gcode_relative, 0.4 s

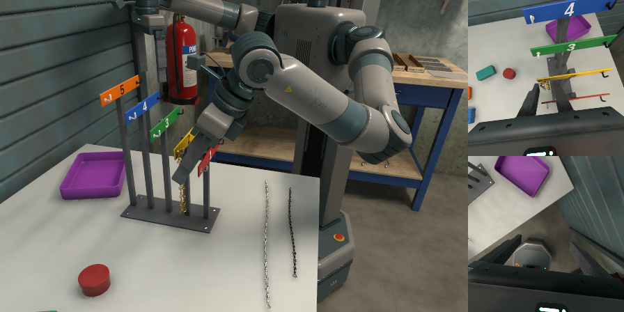R 617 -108 1032, 0 0 -100, 0 -100 0, 128. L 754 351 962, 33 -38 -87, -75 -66 0, 35. Camera 1007 860 1303, -52 -71 -48, -82 58 3

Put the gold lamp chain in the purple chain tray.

T2 G91 G1 X-0.5 Y-0.2 Z0.6 A0.4 B0.3 C0.0 S29.0
